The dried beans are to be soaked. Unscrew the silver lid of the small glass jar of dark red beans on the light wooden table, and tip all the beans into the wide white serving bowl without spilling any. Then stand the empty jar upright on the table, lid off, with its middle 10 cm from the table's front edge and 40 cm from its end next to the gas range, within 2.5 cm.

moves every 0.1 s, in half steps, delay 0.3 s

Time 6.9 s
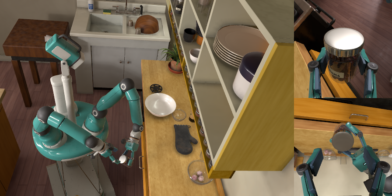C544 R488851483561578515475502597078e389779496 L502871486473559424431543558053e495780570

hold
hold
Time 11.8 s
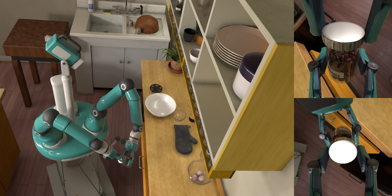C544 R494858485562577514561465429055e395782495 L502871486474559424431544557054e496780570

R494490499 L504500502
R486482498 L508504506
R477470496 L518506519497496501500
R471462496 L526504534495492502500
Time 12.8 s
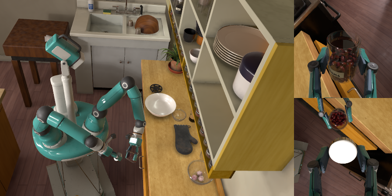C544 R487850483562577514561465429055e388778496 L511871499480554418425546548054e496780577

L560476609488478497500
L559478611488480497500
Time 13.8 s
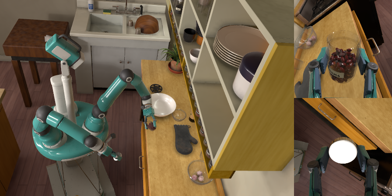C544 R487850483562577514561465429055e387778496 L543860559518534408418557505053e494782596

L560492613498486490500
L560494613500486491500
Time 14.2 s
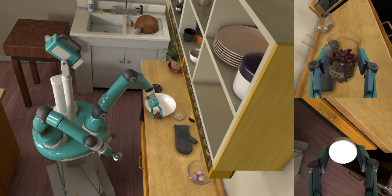C544 R487850483562577514561465429055e387778496 L558858587533529410423563493053e500792609

L560500613504488491500
L559500611504488491500
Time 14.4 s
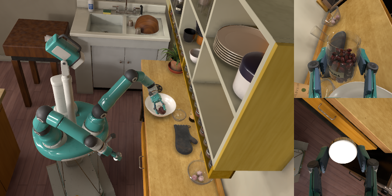C544 R487850483562577514561465429055e387778496 L563858597536528411425565490053e501794611

L554502599506490492500
L547502585505492494500
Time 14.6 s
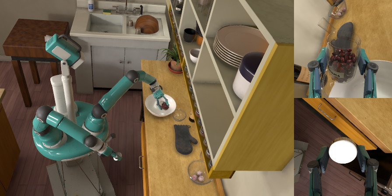C544 R487849483562577514561465429055e387778496 L569858609541529413427568488053e503801617

L534500561504494495500
L521500536
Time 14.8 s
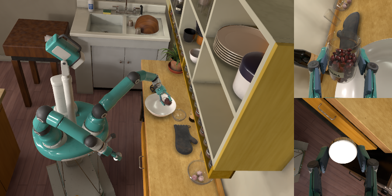C544 R487849483562577514561465429055e387778496 L577858624546529416431571486053e506813626

L510498516501496498500
hold
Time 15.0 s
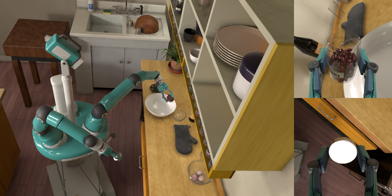C544 R487849483562577514561465429055e387778496 L580858631548530417432572486053e507818629

hold
hold
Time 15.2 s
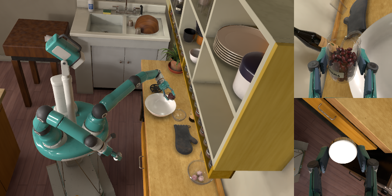C544 R487849483562577514561465429055e387778496 L583859636549530418433573487053e507824631

hold
hold
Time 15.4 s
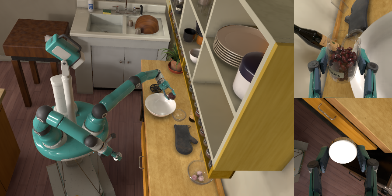C544 R487849483562577514561465429055e387778496 L583859636550530419433573486053e507824631

L501498498505504494500
L501502498513508486500
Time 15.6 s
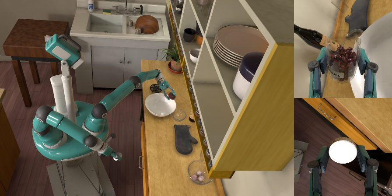C544 R487849483562577514561465429055e387778496 L583859636550530419433573486053e507824631

L500504496522512475500
L498506490532518464500
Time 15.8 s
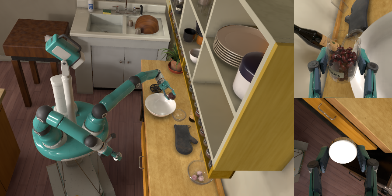C544 R487850483562577514561465429055e387778496 L583859636550530419433573486054e507824631

L496510485540522457500
L496512485542524451500
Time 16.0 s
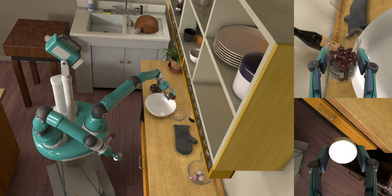C544 R487850483562577514561465429055e387778496 L583859636549531419437577491054e507824631

L493510486538526451500
L490508484534526454500
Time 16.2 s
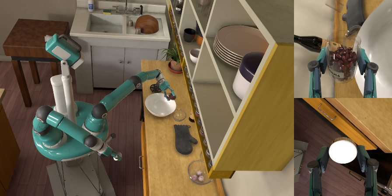C544 R487849483562577514561465429055e387778496 L583860635549534420448585505054e508823630

L489506486530522459500
L487502485524520462500
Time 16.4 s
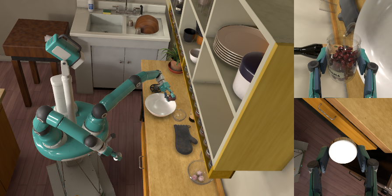C544 R487850483562577514561465429055e387778496 L583862633548538421465591523053e508820628

L486498487521518468500
L486494487518516471500
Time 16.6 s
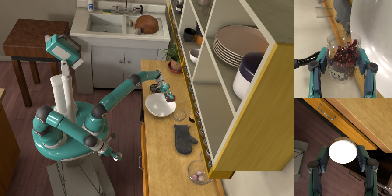C544 R487850483562577514561465429055e387778496 L582863631547540422485591538053e507817627

L485494489518516471500
L485494489518516471500
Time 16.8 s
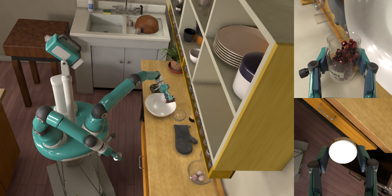C544 R487850483562577514561465429055e387778496 L580864630547541422501588547053e507815626

L483494488517514473500
L483492488516514474500
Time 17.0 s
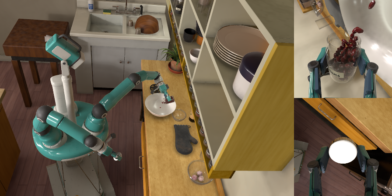C544 R487850483562577514561465429055e387778496 L579864628547541422514584553053e506812625

L483490490516514474500
L483488490515516472500
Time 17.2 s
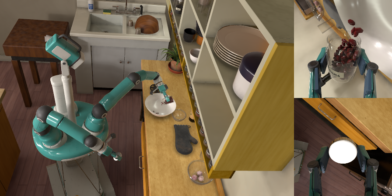C544 R487850483562577514561465429055e387778496 L578864627547541422526578557053e505810624

L483488490514516474500
L483488490516514474500
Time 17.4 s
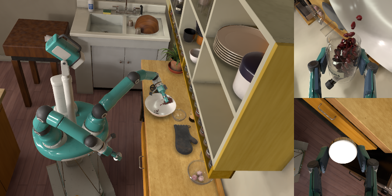C544 R487850483562577514561465429055e387778496 L575863625547541422540569561053e504806622

L483492490516512474500
L484492491515514476500
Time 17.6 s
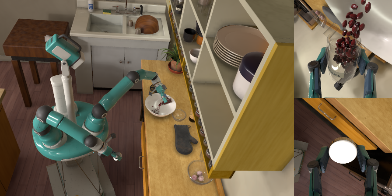C544 R487850483562577514561465429055e387778496 L574862624547541422548563562053e504805622

L486492492513512477500
L488492492511510481500
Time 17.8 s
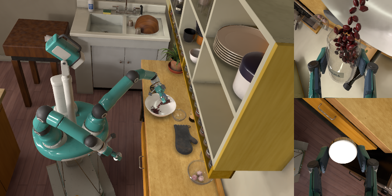C544 R487850483562577514561465429055e387778496 L572861623547541422559551563053e502802620

L489494495508508486500
L493496497506506492500
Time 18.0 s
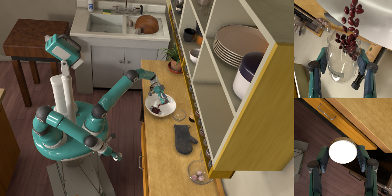C544 R487850483562577514561465429055e387778496 L570861622547541422565544562053e502801620

L496498498502502496500
hold
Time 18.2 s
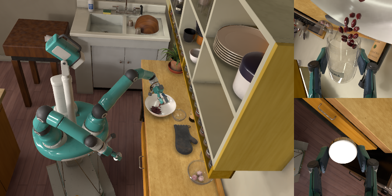C544 R487850483562577514561465429055e387778496 L569860621548541422570536562053e501800619

hold
hold
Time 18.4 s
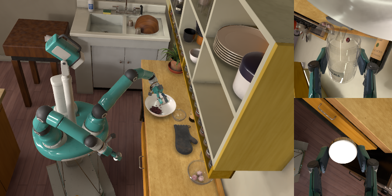C544 R487850483562577514561465429055e387778496 L568860621547541422573531561053e500799619

hold
hold
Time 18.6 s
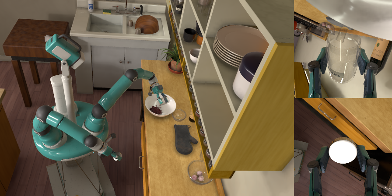C544 R487850483562577514561465429055e387778496 L568860621547541422573531561053e500799619

hold
hold
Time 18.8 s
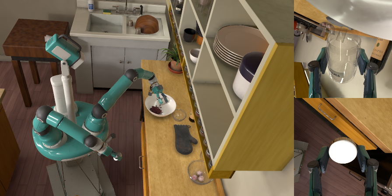C544 R487850483562577514561465429055e387778496 L568860621547541422573531561053e500799619

hold
hold
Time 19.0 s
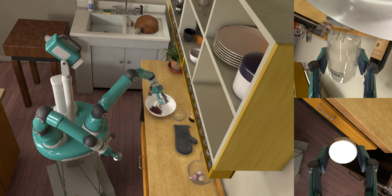C544 R487850483562577514561465429055e387778496 L568860621547541422573532561053e500799619

L500496500
L500492500494496508500
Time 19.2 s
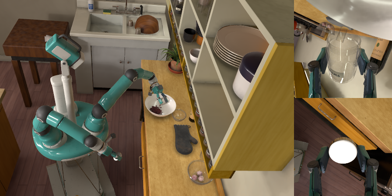C544 R487850483562577514561465429055e387778496 L568860621547541422573532561053e500799619

L499484497486490520500
L499478484475482535500
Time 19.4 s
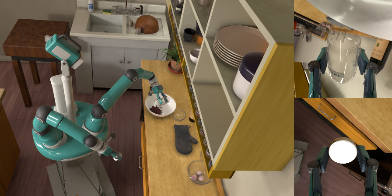C544 R487850483562577514561465429055e387778496 L568860621547541422573532561053e500799619

L499474464464476545500
L499478434452476548500
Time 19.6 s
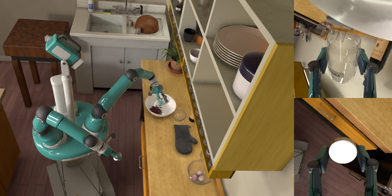C544 R487850483562577514561465429055e387778496 L568859620547541422571535561053e500799619

L498484409444476549500
L496492388443478549500
